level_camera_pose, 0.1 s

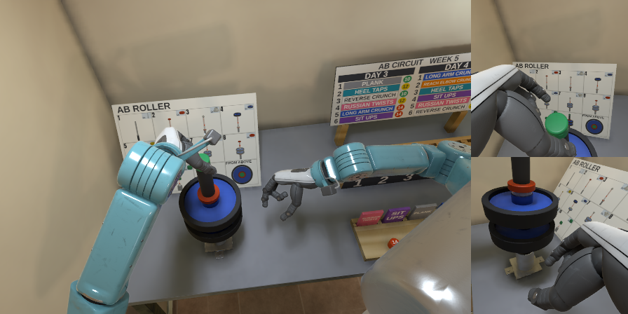R 60 710 403, -38 82 -42, -75 -1 67, 25, tips 16 19 124, 15 74 126, 7 43 74. L -100 499 407, 43 85 32, 60 0 -80, 46, tips 15 -5 125, 15 -89 126, 6 -43 73. Base. Camera 1683, -4 78 63, 100 5 0
R515677351462582458425499567025t500500500i500500500m500500500 L475625352543585532560500420046t500500500i500500500m500500500 B500500500

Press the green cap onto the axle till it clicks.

Rt501500500m500500499 L473622351543585532560500420048t500501500m500499501
